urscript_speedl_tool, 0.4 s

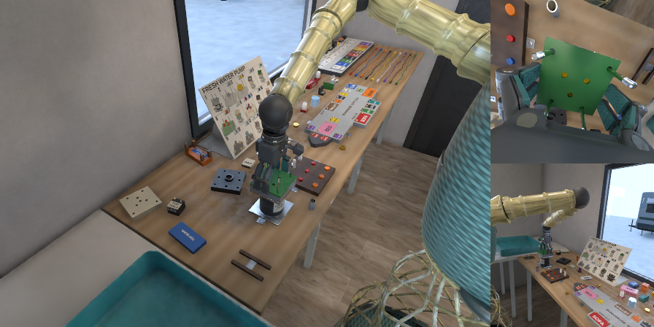R 76 617 695, 0 100 0, -56 0 -83, 103. Base. Camera 744, 0 63 78, 100 0 0

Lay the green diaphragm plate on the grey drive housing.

speedl(in_tool([-0.001, 0.000, 0.002, -0.01, 0.00, 0.00]), a=5)
rq_move(0)
set_base([0.000, 0.000, 0.000])
